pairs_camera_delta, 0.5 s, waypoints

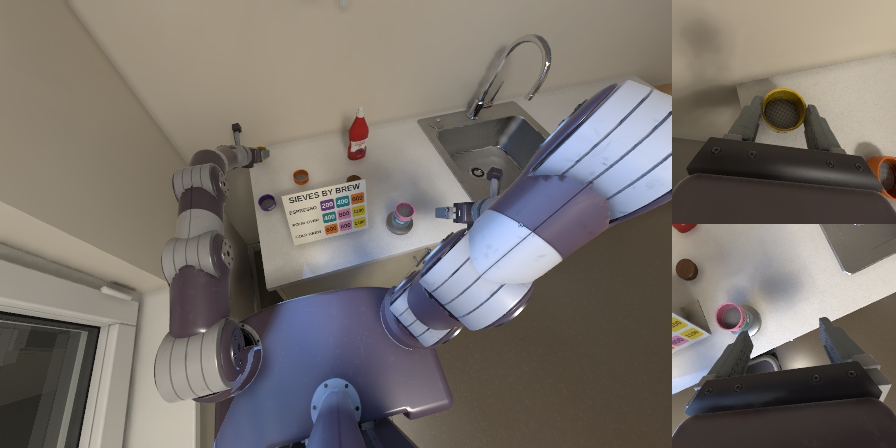R 339 -31 674, 1 -5 100, 100 -1 -1, 94. L -305 -280 951, 13 -34 93, 99 14 -9, 59. Camera 738, 0 -50 -87

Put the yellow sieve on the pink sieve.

R: position x=+1 y=+0 z=+0 | L: position x=+151 y=+24 z=-129 rotation rx=-0.2 ry=+7.5 rz=+13.3 grip=-6
